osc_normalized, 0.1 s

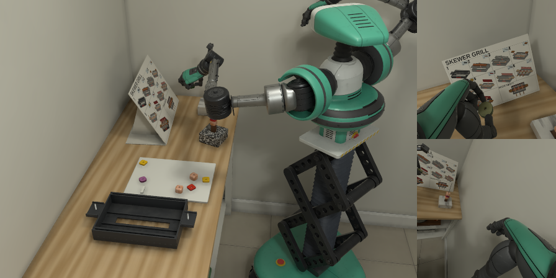R 331 -238 476, 0 0 -100, 100 0 0, 96, tips 15 -12 123, 21 106 124, 4 106 125, -13 107 122, -28 104 102. L 623 233 233, 29 -25 -92, -67 -75 -1, 17, tips 17 -25 107, 17 -68 108, 6 -45 62, -10 -42 56, -22 -42 51. Base. Camera -817 1378 1182, 63 -54 -56, -66 -75 -1

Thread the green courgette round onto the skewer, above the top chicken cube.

[0.000, 0.000, 0.000, 0.000, 0.000, 0.000, -1.00, 0.000, 0.000, 0.000, 0.000, 0.000, 0.000, 0.000, 0.000, 0.000, 0.000, 0.000, 0.000, 0.000, 0.000, 0.000, 0.053, -0.135, 0.029, -0.004, 0.006, -0.027, 0.98, 0.000, 0.000, 0.000, 0.000, 0.000, 0.000, 0.000, 0.000, 0.000, 0.000, 0.000, 0.000, 0.000, 0.000, 0.000, 0.000, 0.000, 0.000]
